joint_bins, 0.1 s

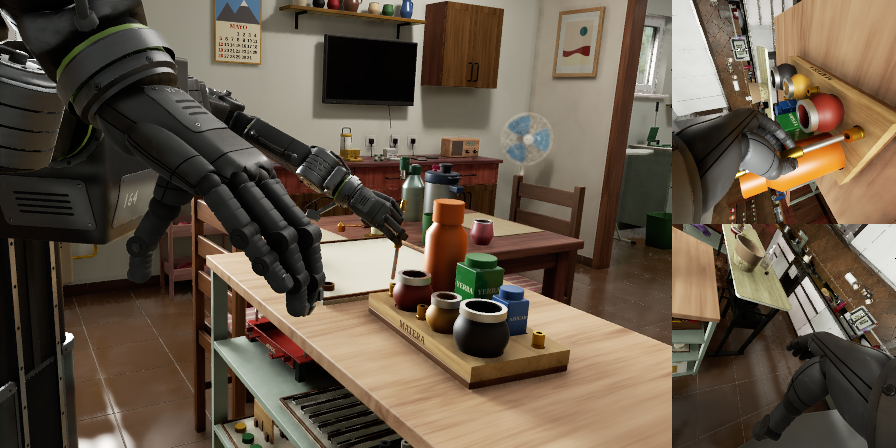R joints 71 115 -56 133 87 -64 36, 354 -423 313, 2 1 -100, 98 -18 2, 81, tips 13 -17 100, 18 95 101, 3 95 102, -10 96 99, -24 93 82. L joints 101 99 -125 130 20 -24 -2, 454 374 158, 65 42 -64, -54 84 0, 10, tips 13 -27 104, 21 -50 105, 5 -50 105, -8 -36 47, -18 -35 43. Torso joints 796. Base. Camera 458 -749 426, -11 97 -21, 99 12 4

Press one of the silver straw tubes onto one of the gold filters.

128 128 128 128 128 128 128 255 128 128 128 128 128 128 128 128 128 128 128 128 128 128 128 129 128 125 129 121 127 132 0 128 128 128 128 128 128 128 128 128 128 128 128 128 128 128 128 128 128 128
